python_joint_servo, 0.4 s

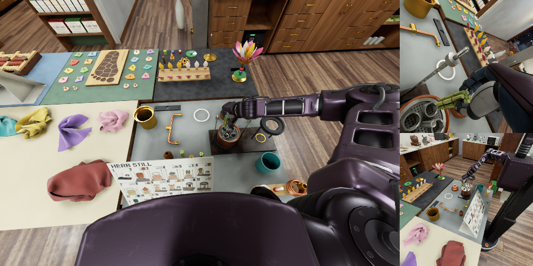R joints 84 53 -119 112 28 -41 63, 485 -169 235, 7 -12 -99, 88 47 1, 17, tips 13 25 104, 20 55 106, 5 54 105, -8 36 47, -18 35 43. Torso joints 834. Base. Camera 114 -8 777, 47 -3 -88, -7 -100 0
arm.servo_j([1.460, 0.921, -2.075, 1.953, 0.495, -0.723, 1.097])
arm.gripper.move(0.017)
arm.move_thumb(0.013, 0.025, 0.104)
arm.move_index(0.020, 0.055, 0.106)
arm.move_middle(0.005, 0.054, 0.105)
arm.move_ring(-0.008, 0.036, 0.047)
arm.move_little(-0.018, 0.035, 0.043)
torso.move(0.834)
base.move(0.000, 0.000, 0.000)

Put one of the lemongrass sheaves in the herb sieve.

arm.servo_j([1.413, 0.932, -2.079, 1.940, 0.451, -0.687, 1.088])
arm.gripper.move(0.002)
arm.move_thumb(0.014, 0.037, 0.101)
arm.move_index(0.018, 0.047, 0.103)
arm.move_middle(0.005, 0.048, 0.103)
arm.move_ring(-0.008, 0.035, 0.047)
base.move(0.000, 0.000, -0.001)
